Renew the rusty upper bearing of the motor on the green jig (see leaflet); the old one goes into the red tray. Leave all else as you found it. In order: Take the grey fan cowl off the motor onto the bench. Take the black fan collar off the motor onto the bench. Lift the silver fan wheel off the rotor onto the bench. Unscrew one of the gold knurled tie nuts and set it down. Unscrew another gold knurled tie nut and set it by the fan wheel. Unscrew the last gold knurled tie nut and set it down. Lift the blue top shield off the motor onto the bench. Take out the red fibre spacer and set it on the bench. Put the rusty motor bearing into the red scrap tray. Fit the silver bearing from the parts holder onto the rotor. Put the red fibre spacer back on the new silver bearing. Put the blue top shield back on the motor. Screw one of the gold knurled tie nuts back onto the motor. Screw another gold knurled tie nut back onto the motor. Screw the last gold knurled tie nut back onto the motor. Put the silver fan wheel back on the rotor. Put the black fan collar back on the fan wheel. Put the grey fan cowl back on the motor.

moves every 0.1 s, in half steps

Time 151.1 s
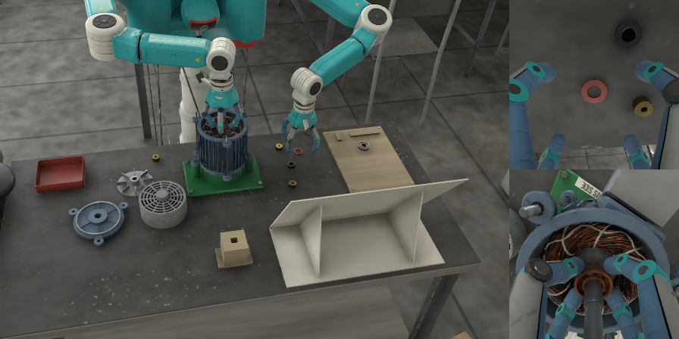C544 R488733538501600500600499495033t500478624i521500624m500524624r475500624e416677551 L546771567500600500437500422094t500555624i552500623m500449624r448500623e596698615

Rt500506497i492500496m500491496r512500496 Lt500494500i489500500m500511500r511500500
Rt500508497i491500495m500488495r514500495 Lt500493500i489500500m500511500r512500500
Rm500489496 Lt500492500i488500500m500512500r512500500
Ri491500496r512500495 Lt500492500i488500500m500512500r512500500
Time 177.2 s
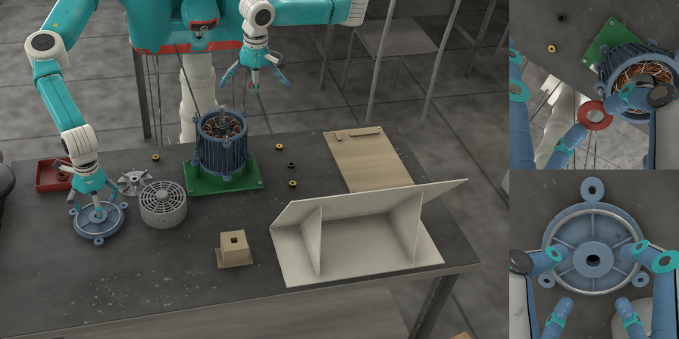C544 R407764491501600500590499543067t500460623i540500623m500540623r460500623e375692554 L506708546501600501508501400027t500521611i587500616m500481611r415500617e567666583

L404498455499480501500
L422498465499484501500
L445496476497488500500
L472496489
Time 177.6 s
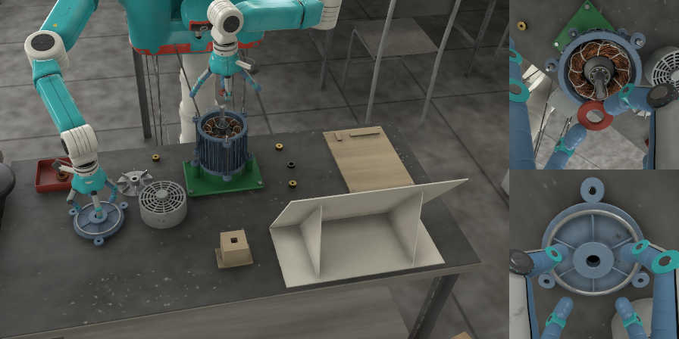C544 R407764491501600500590499543067t500460623i540500623m500540623r460500623e375692554 L489708538500600500520500402027t500521611i587500616m500481611r415500617e549665576

L492498497500498500500
L499498501
hold
R499500501 L500500503
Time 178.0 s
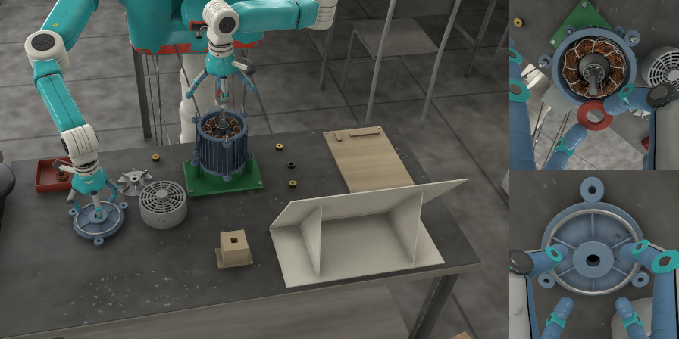C544 R407764491501600500590499543067t500460623i540500623m500540623r460500623e375692554 L488708537500600501521501402027t500521611i587500616m500481611r415500617e548665576

R499514501 L501516504
R499528501499498501500 L503536503
R500536503 L503544503
R499536501 L501544504
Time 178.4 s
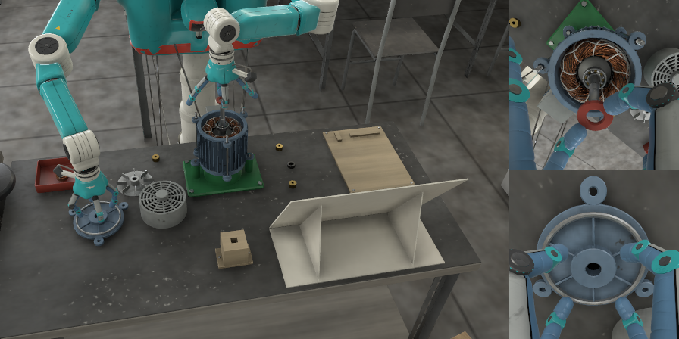C544 R407769491500600500590500544067t500460623i540500623m500540623r460500623e377695554 L488715537500600501521500402027t500521611i587500616m500481611r415500617e549668576

R499528501 L500542506
R500518500500500500500 L500540503
R501508501 L499540501
L499538501
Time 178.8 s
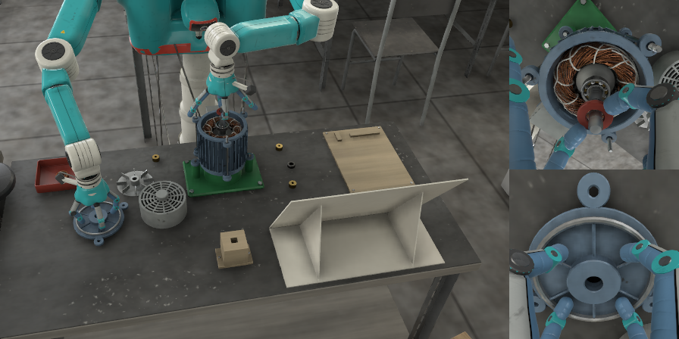C544 R407775491500600500590500544067t500460623i540500623m500540623r460500623e380698555 L488724538501600501521500402027t500521611i587500616m500481611r415500617e549673576

L500536503499500501500
L500532503
L500526503
L499518501
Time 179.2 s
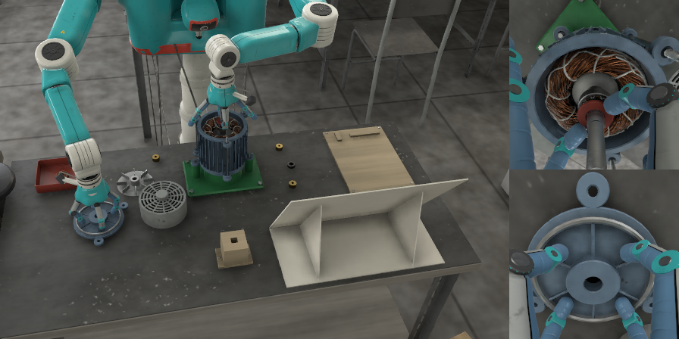C544 R407775491500600500590500544067t500460623i540500623m500540623r460500623e380698555 L488732538500600500521500402027t500521611i587500616m500481611r415500617e549678576

L499508501
hold
hold
Rt500505500i495500500m500495500r505500500 Lt500499500i502500499m500502499
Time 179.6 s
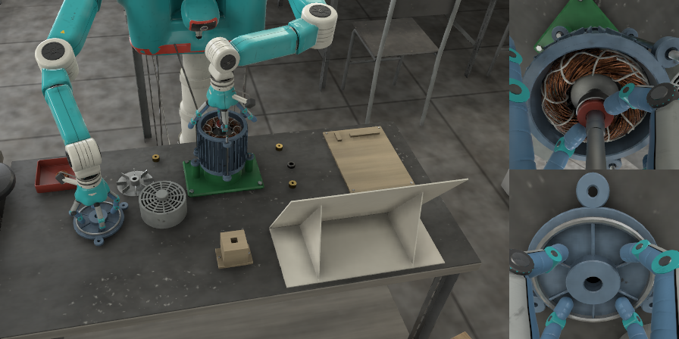C544 R407775491500600500590500544067t500460623i540500623m500540623r460500623e380698555 L488733538500600500521500402027t500521611i587500616m500481611r415500617e549678576

Lt500499500i501500500m500500501
Rt500505500i495500500m500495500r505500500 Lt500502500m500498500
Rt500505500i495500500m500495500r505500500 Lt500503500m500497500
Rt500505500i495500500m500495500r505500500 Lt500505500m500495500
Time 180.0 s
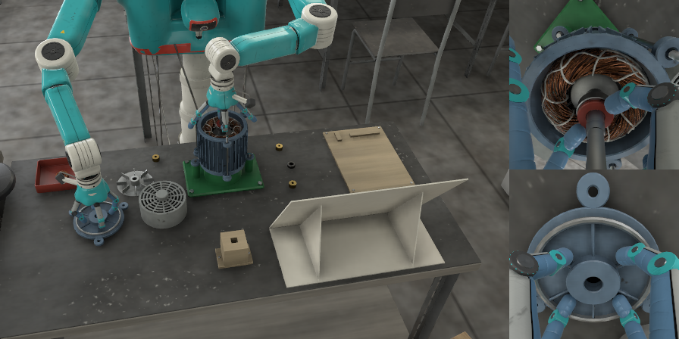C544 R407775491500600500590500544056t500466623i535500623m500535623r465500623e380698555 L488733538500600500521500402029t500522611i587500616m500480611r415500617e549678577

Rt500505500i495500500m500495500r505500500 Lt500506500i504500497m500493500r496500497
Rt500505500i495500500m500495500r505500500 Lt500504500m500494500r493500495
Rt500505500i495500500m500495500r501500500 Lr492500494
Rt500499500i495500500m500499500 Li504500497r493500495
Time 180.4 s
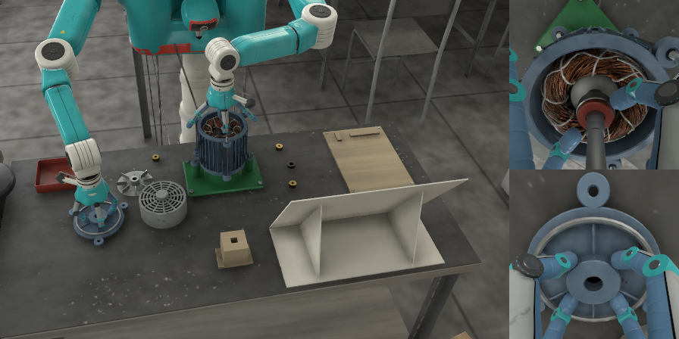C544 R407775491500600500590500544047t500470623i530500623m500531623r468500624e380698555 L488733538500600500521500402041t500528611i590500614m500473611r409500613e549678577

Rt500502499i499500499m500498499r503500499 Li504500497r495500496
Rt500506498i494500498m500493498r509500498
R499498501t500510497i489500496m500488496r514500496 Li503500497
Rt500511496i487500495m500485495r516500495 Li503500497r499500499
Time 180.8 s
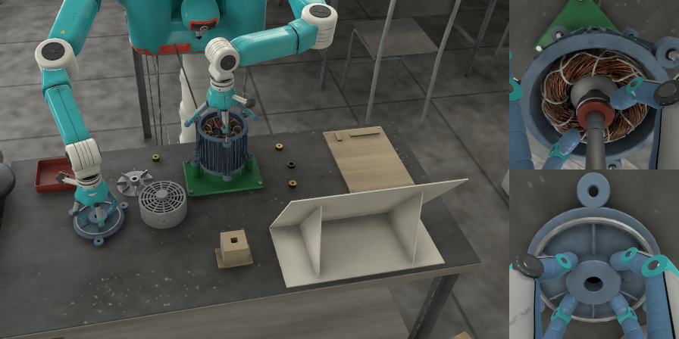C544 R407775491500600500590500544046t500471623i529500623m500530623r469500623e380698555 L488733538500600500521500402042t500528611i593500611m500473611r405500609e549678577

Rt500510497i487500496r515500495 Li503500497
L500494503
L501474501
L501450501
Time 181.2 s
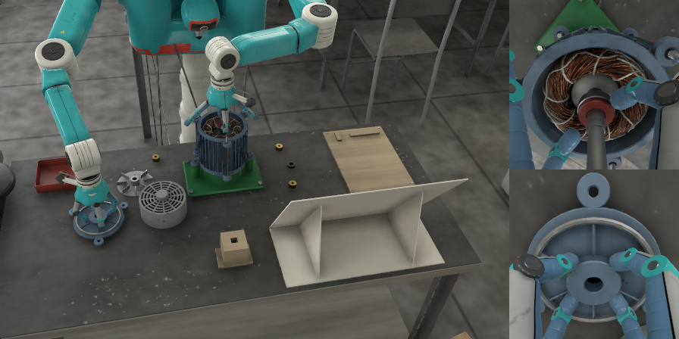C544 R407775491500600500590500544045t500471623i528500623m500530623r470500623e380698555 L488732538500600500521500402042t500528611i592500612m500473611r404500609e550677576

L499428501
L499420501
L500426503
L500444503
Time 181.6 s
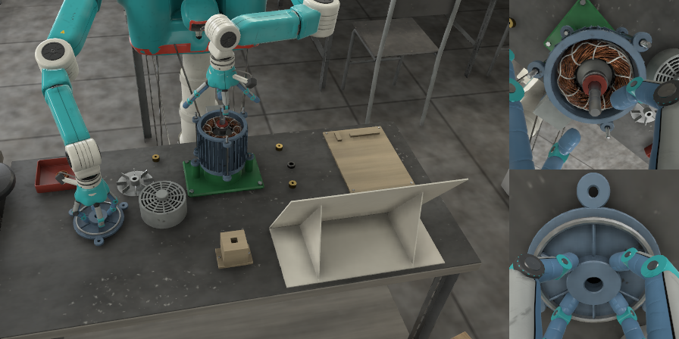C544 R407775491500600500590500544045t500472623i528500623m500530623r470500623e380698555 L488716538500600500521500402042t500528611i592500612m500473611r404500609e549669576

L500466503
hold
hold
hold
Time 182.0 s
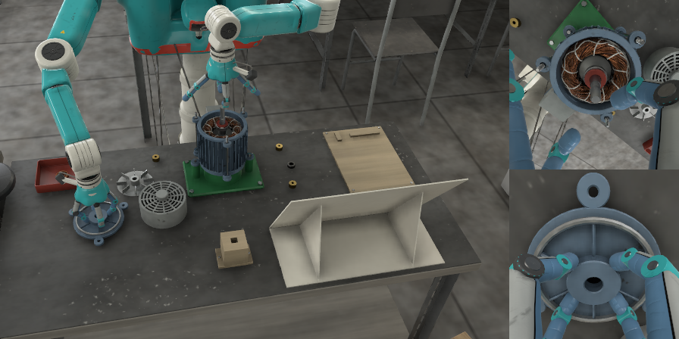C544 R407775491500600500590500544045t500472623i528500623m500530623r470500623e380698555 L488712538500600500521500402042t500528611i592500612m500473611r404500609e549667576

L499498501t500501502i501500499m500498502
Lt500509508i497500503m500490508r505500505
Lt500524513i489500507m500474513r514500510
Lt500536511i484500509m500466511r520500513
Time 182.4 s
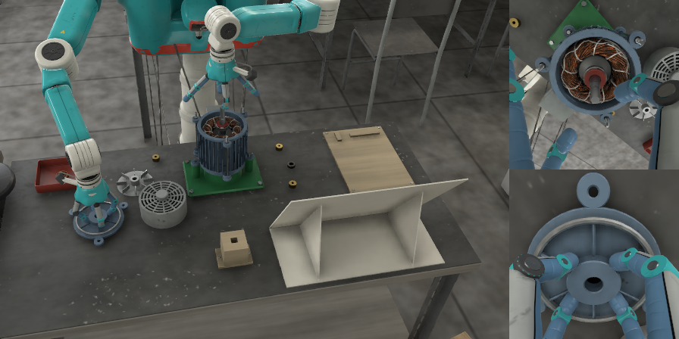C544 R407775491500600500590500544045t500472623i528500623m500530623r470500623e380698555 L488712538500600500521500402060t500537619i588500615m500463619r408500612e549667576

Lt500535504i484500508m500468505r519500511
Lt500523499m500476499
Lt500511498m500487498
hold
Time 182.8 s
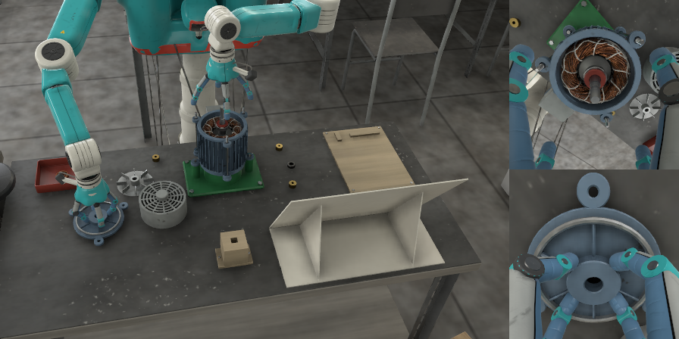C544 R407775491500600500590500544045t500472623i528500623m500530623r470500623e380698555 L488712538500600500521500402126t500571624i573500623m500429623r426500623e549667576

hold
R500478503t500511496i486500495m499484495r516500494 L518488499t500491500i492500500m500508500r508500500
R500456503t500512496i485500494m499483494r518500494 L542480494t500488500i487500500m500512500r513500500
R501426499i484500494m499483494 L571482488t500489500i488500500m500512500
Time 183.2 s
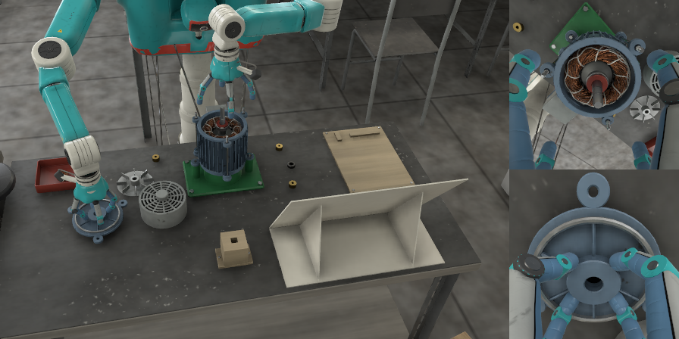C544 R406771491500600500590500544045t500472623i528500623m500530623r470500623e378696555 L492711537500600500521500402117t500565624i566500623m500435624r434500624e552666577

R501406501m499483494 L593492486t500491500i489500500m500511500r511500500
R500396500m499483494 L602496483t500494500i488500500m500511500r511500500
R500392500m499483494e477444494 L602498483t500495500i488500500m500511500r512500500
R500388503e482442493 L602502483t500495500i488500500m500511500r511500500
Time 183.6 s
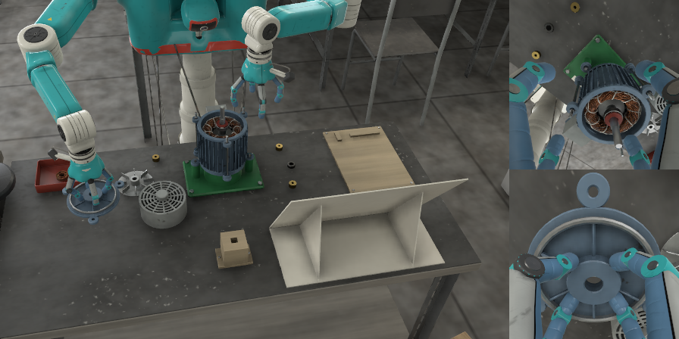C544 R407751491500600499590500544045t500472623i528500623m500530623r470500623e372685554 L513710533499600500521500402095t500556624i552500623m500448623r447500623e566666582

R500388503e484446499 L602508483t500494500i488500500m500511500r511500500
R501388501e493448496 L595528484t500492500i488500500m500511500r512500500
R501390501e499444496 L583548487t500492500i488500500m500512500r512500500
R506392506 L562572491500498497500t500491500i488500500m500512500r512500500
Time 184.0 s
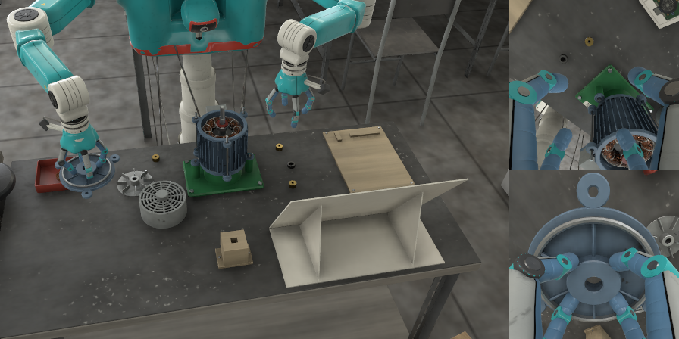C544 R407728491500600500590500544045t500472623i528500623m500530623r470500623e369674553 L534717529499600500521501402074t500548624i539500623m500460624r460500623e576670588

R517392511 L540586494t500492500i488500500m500512500r512500500
R535404524 L518598499t500489500i488500500m500513500r513500500
R557418534m499483494 L507600499t500488500i494500500m500508500r511500500
R574442545m499483494 L501602501499500501500t500487500i494500500m500506500r506500500
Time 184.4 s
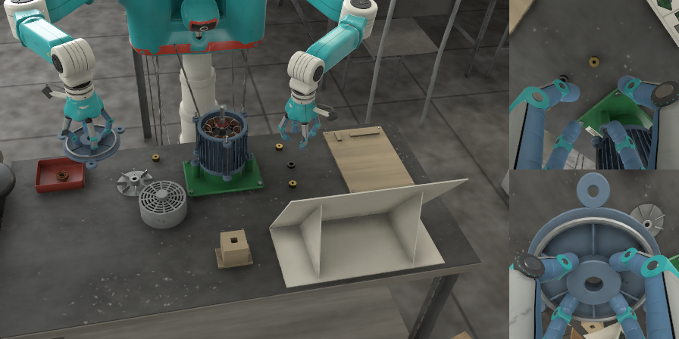C544 R414708495500600500590500544045t500472623i528500623m500530623r470500623e371664553 L539737528501600500522500402049t500536624i526500623m500474624r474500624e577680589

R585464551m499483494 L500602503t500486500m500504500r504500500
R589482555m499483494 L500600503t500496499i493500498m500508498r507500498
R592490555501502499500m499483494e538492490 L499594501t500496500i498500500m500502500r501500500
R591494556m499483494 L497576503t500497500
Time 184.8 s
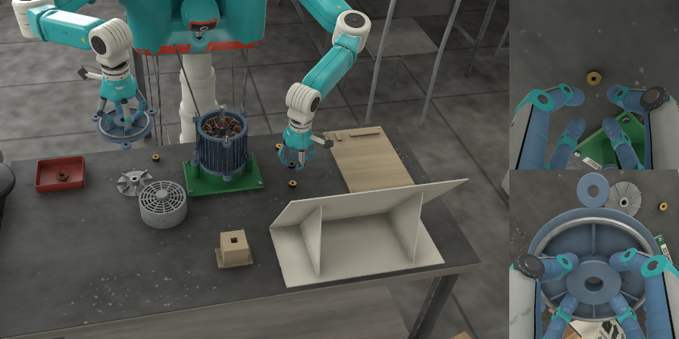C544 R433704506500600500590500544045t500472623i528500623m500530623r470500623e377662551 L540760528500600500522500402033t500526623i521500623m500479623r480500623e575691590

R591494556m499483494 L499552504
R591494556m499483494 L500524503m500499500r499500500
R592494555m499483494
R592494555m498483494 L499498501500500500500
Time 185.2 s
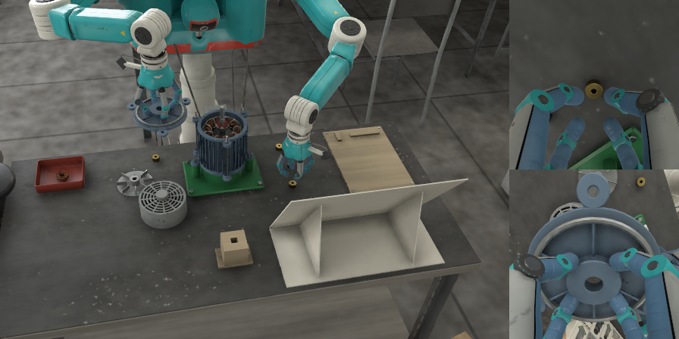C544 R453704518500600500590500543045t500472623i528500623m500530623r470500623e389662549 L540767528500600500522500402031t500522624i522500623m500478623r478500623e573695590

R591494556m498483494e564494498
R589496555m498483494e569490501
R589496555m498483494
R589494555m498483494
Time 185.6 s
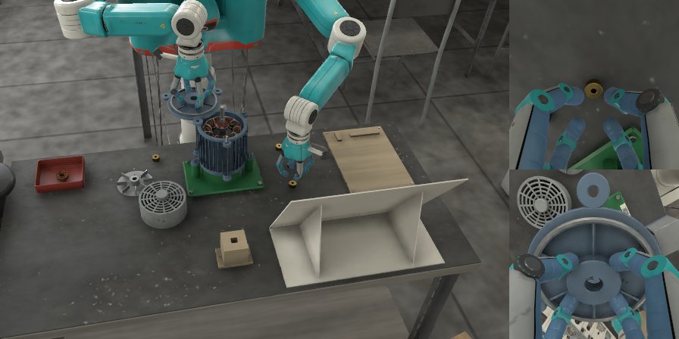C544 R472704529500600500590500544045t500472623i528500623m500530623r470500623e404661550 L540767528500600500522500402031t500522624i522500623m500478623r478500623e573695590

R586496552m498483494
R565504539m498483494
R537512525i484501494m498483494
R514508511i484501494m498483494
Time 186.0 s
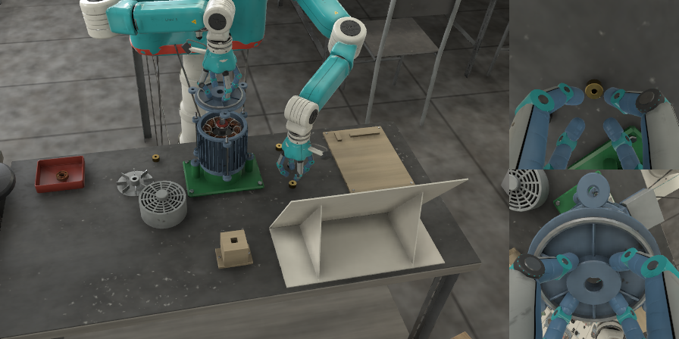C544 R487705538500600500590500544045t500472623i528500623m500530623r470500623e416662552 L540767528500600500522500402031t500522624i522500623m500478623r478500623e573695590

Ri484501494m498483494
Ri484501494m498483494
Ri484501494m498483494
R500498503i484501494m498483494 L499500501
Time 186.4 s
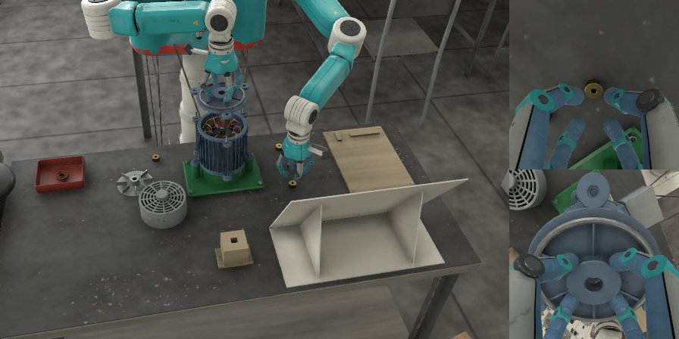C544 R487706538500600500590500543045t500472623i528500623m500530623r470500623e417662552 L540767528500600500522500402031t500522624i522500623m500478623r478500623e573695590

R500514503i484501494m498483494 L499514501
R501532504i484501494m498483494 L499530504
R500540503i484501494m498483494 L500540503
R500540503i484501494m498483494 L500540503
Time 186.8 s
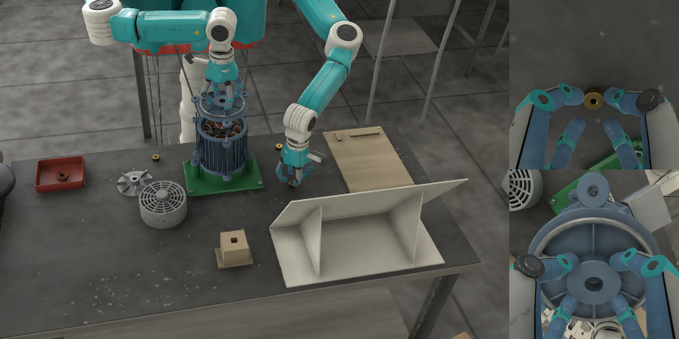C544 R487714538500600500590500543045t500472623i528500623m500530623r470500623e417666551 L539775528500600500522500402031t500522624i522500623m500478623r478500623e571698590

R499540504i484501494m498483494 L500532503499500501500
R499538501i484501494m498483494 L499520501
R499530501i484501494m498483494 L499510501
R500520503i484501494m498483494e500506500
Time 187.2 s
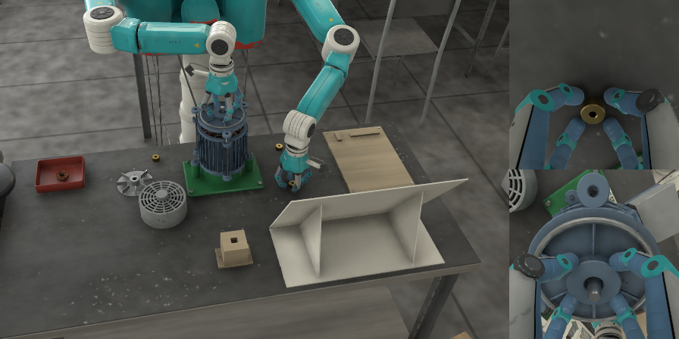C544 R487722538500600500590500543045t500472623i528500623m500530623r470500623e416671551 L539779528500600500521500402031t500522624i522500623m500478623r478500623e569701590

R500508503i484501494m498483494
R500500503i484501494m498483494
Ri484501494m498483494r518501493
Ri484501494m498483494r518501493 Lt500501499
Ri485501494m498483494r518501493 Li501500500
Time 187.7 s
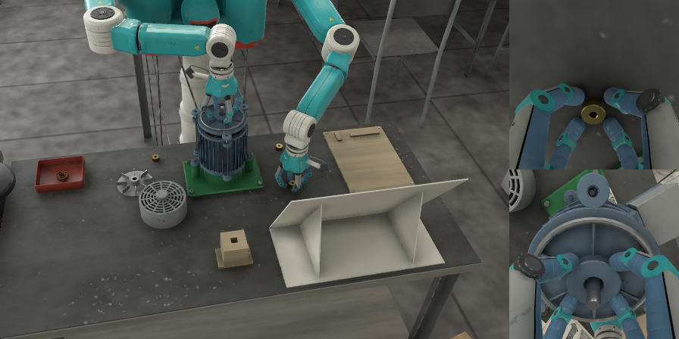C544 R487724538500600500590500543045t500472623i528500623m500530623r470500623e416671551 L539779528500600500522500402031t500522623i522500623m500478623r478500623e569701590

R500502503i484501494m498483494
R499512501i484501495m498483495r518501494
R499516501i484501495m498483494r518501494
R500512503i484501495m498483494r518501494
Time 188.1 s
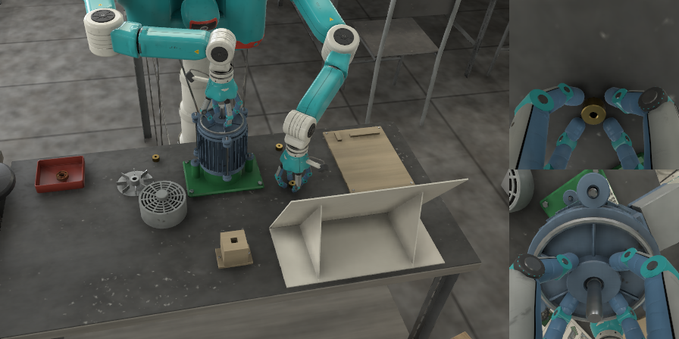C544 R487727538500600500590500543045t500472623i528500623m500530623r470500623e416673551 L539779528500600500522500402031t500523623i522500623m500478623r478500623e569701590

R500504503i484501494m498483494r518501494
Ri484501494m498483494r518501494
R500498503i485501494m498483494r518501494
Ri485501494m498483494r518501494
R500500503t500509497i488501496m498487496r514501496 Lt500497500i496500500m500504500r504500500
Rt500503499i496500499m499495499r505500499 Lt500496500i495500500m500505500r505500500
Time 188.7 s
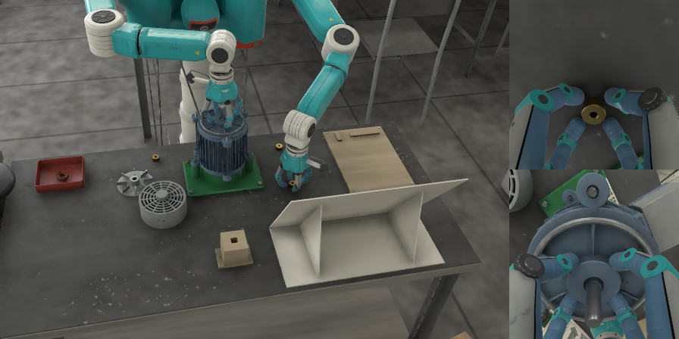C544 R487727538500600500590500543045t500472623i528500623m500530623r470500623e416674551 L539779528500600500522500402029t500522623i521500623m500479623r479500623e569701590

Rt500499500i501500500m500501500r499500500 Lm500505500r505500500
Rt500498500i502500500m500502500r498500500 Lt500496501i495500500m500505500r505500500
Rt500497500i503500500m500503500r497500500 Lt500496501i495500500m500505500r505500500
Rt500496500i504500500m500504500r496500500 Lt500496500i495500500m500505500r505500500
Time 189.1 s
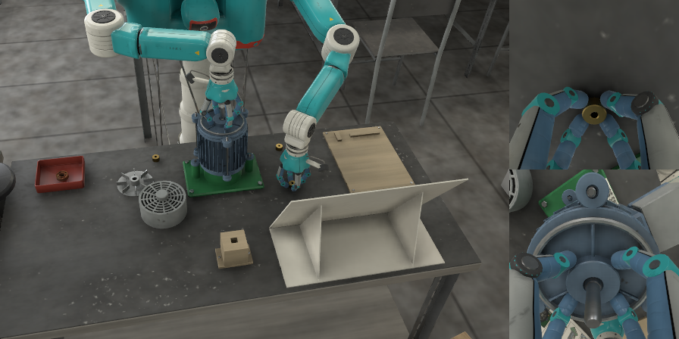C544 R487727538500600500590500543050t500468623i531500623m500532623r467500623e416674551 L539779528500600500522500402020t500517624i517500624m500484624r484500624e569701590

Rt500491500i510500500m500509500r490500500 Lt500496500i500500499m500501500r501500500
Rm500510500r489500500 Lt500496498i494500497m500506497r506500497
Rm500508500r490500500 Lt500493496i489500494m500511494r511500494
Rt500498500i504500500m500505500r492500500 Lt500490495i485500493m500515492r515500492
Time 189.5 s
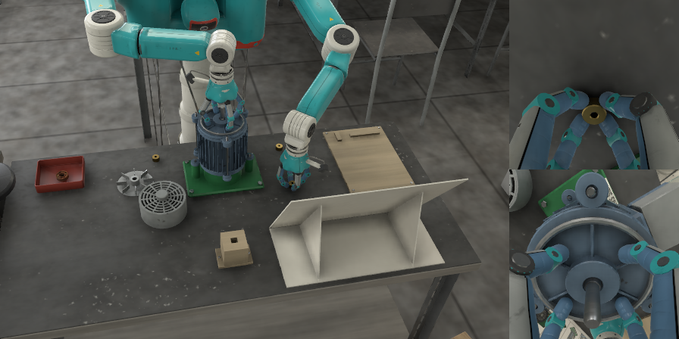C544 R487728538500600500590500543067t500461623i539500623m500541623r458500623e416674551 L539779528500600500522500402018t500516623i516500623m500485623r485500623e569701590

Ri503500500m500503500 Lt500491495
Rm500501500
Ri501500500m500499500r499500500 Lm500513493
Rm500498500r501500500
hold
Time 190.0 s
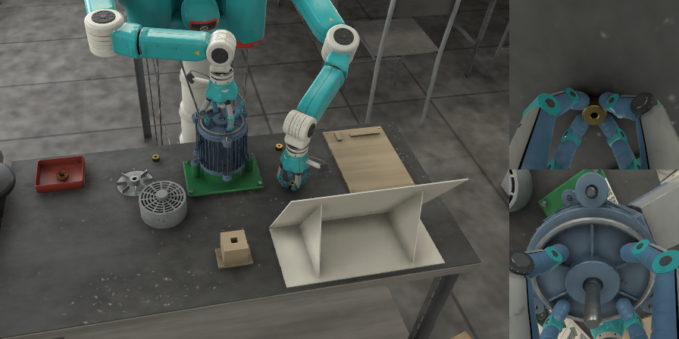C544 R487728538500600500590500543068t500460623i540500623m500541623r455500623e416674551 L539779528500600500522500402017t500516623i515500623m500485623r485500623e569701590

R499494501t500504500i496500500m500496500r503500500 L499492501t500492496i488500494m500512494r513500494
R499470501t500512500i488500500m500488500r512500500 L499476501500498500500t500493497i489500495m500511495r511500495
R499442501t500512500m500488500r512500500 L501454501500494500500m500510495
R490416504500496500500t500512500i488500500m500488500r512500500 L501428501500486500500t500494497i490500495r510500495
